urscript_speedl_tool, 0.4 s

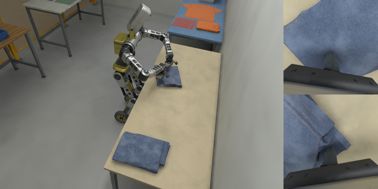R 256 1384 1542, 1 100 0, -51 0 -86, 0. L 356 1379 1735, 2 100 -1, -64 0 -77, 0. Base. Camera 2205, 3 72 70, 100 -4 0

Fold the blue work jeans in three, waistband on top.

speedl(in_tool([0.036, 0.013, 0.001, 0.00, 0.00, -0.38]), a=5) # right
rq_move(255) # right
speedl(in_tool([-0.042, 0.032, 0.000, -0.01, 0.00, -0.36]), a=5) # left
rq_move(254) # left
set_base([0.000, 0.000, 0.000])
